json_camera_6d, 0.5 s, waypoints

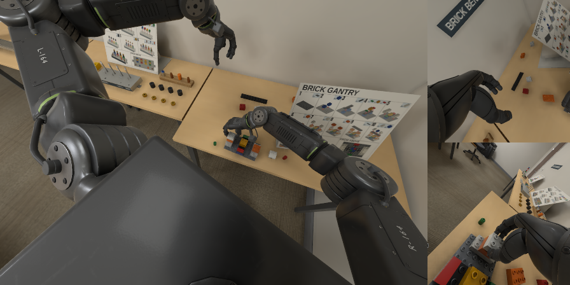R 82 -35 667, -2 49 87, -90 -38 19, 26, tips 13 19 104, 20 57 105, 5 57 105, -8 36 47, -18 35 43. L 34 -288 487, 1 48 88, -73 60 -32, 44, tips 13 -11 104, 20 -68 105, 5 -68 105, -9 -34 55, -18 -33 50. Base. Camera 1416, 0 -48 -88
{"right": {"position": [0.082, -0.035, 0.667], "rotation": [-0.426, 0.786, -0.447, -0.904, -0.382, 0.190], "gripper": 0.026, "thumb": [0.013, 0.019, 0.104], "index": [0.020, 0.057, 0.105], "middle": [0.005, 0.057, 0.105], "ring": [-0.008, 0.036, 0.047], "little": [-0.018, 0.035, 0.043]}, "left": {"position": [0.034, -0.288, 0.487], "rotation": [0.680, 0.641, -0.356, -0.733, 0.600, -0.320], "gripper": 0.044, "thumb": [0.013, -0.011, 0.104], "index": [0.020, -0.068, 0.105], "middle": [0.005, -0.068, 0.105], "ring": [-0.009, -0.034, 0.055], "little": [-0.018, -0.033, 0.050]}, "base": [0.000, 0.000, 0.000]}

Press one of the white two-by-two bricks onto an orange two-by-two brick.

{"right": {"position": [0.083, -0.029, 0.674], "rotation": [-0.430, 0.787, -0.442, -0.903, -0.386, 0.190], "gripper": 0.011, "thumb": [0.015, 0.040, 0.098], "index": [0.019, 0.047, 0.103], "middle": [0.005, 0.048, 0.102], "ring": [-0.008, 0.035, 0.047], "little": [-0.018, 0.034, 0.044]}, "left": {"position": [0.034, -0.288, 0.488], "rotation": [0.691, 0.631, -0.352, -0.722, 0.609, -0.328], "gripper": 0.045, "thumb": [0.013, -0.011, 0.104], "index": [0.020, -0.068, 0.105], "middle": [0.006, -0.068, 0.105], "ring": [-0.009, -0.034, 0.055], "little": [-0.018, -0.033, 0.049]}, "base": [-0.001, 0.000, 0.000]}
